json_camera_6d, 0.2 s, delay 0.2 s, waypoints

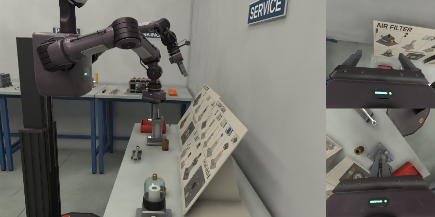R -47 35 1238, -4 97 23, -77 -18 61, 9. L 118 -200 1464, 42 88 22, 4 23 -97, 110. Base. Camera 462, 4 -97 -23
{"right": {"position": [-0.047, 0.035, 1.238], "rotation": [-0.638, 0.153, -0.755, -0.769, -0.178, 0.614], "gripper": 0.009}, "left": {"position": [0.118, -0.200, 1.464], "rotation": [0.906, -0.418, -0.058, 0.043, 0.228, -0.973], "gripper": 0.110}, "base": [0.000, 0.000, 0.000]}

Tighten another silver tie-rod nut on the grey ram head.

{"right": {"position": [-0.046, 0.033, 1.238], "rotation": [-0.636, 0.156, -0.756, -0.771, -0.175, 0.613], "gripper": 0.015}, "left": {"position": [0.111, -0.174, 1.473], "rotation": [0.907, -0.418, -0.059, 0.043, 0.230, -0.972], "gripper": 0.110}, "base": [0.000, 0.000, 0.000]}
